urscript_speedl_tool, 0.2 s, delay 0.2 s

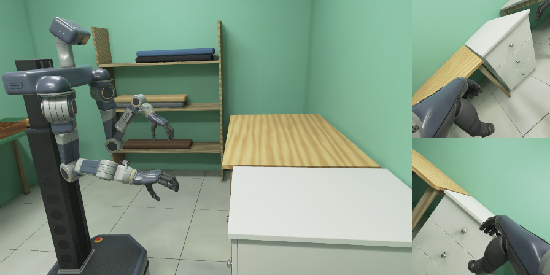R -175 523 963, 52 85 5, 85 -53 7, 73, tips 15 3 124, 21 90 125, 4 91 125, -12 91 122, -27 93 108. L -255 444 1414, 5 100 -1, -96 5 29, 73, tips 15 -3 124, 21 -90 126, 4 -91 125, -13 -91 122, -28 -91 108. Base. Camera 747, -1 30 95, 100 4 0

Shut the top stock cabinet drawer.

halt
